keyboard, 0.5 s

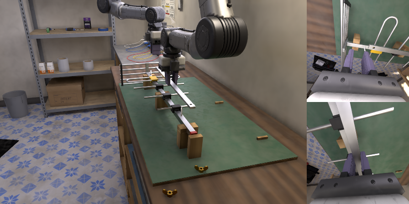R 72 317 900, 0 100 0, 97 0 22, 17. L 9 255 1170, 0 100 0, 25 0 -97, 24. Base. Camera 463, 0 41 91, 100 0 0

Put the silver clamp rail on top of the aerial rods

R> a21 f1 w11 x17
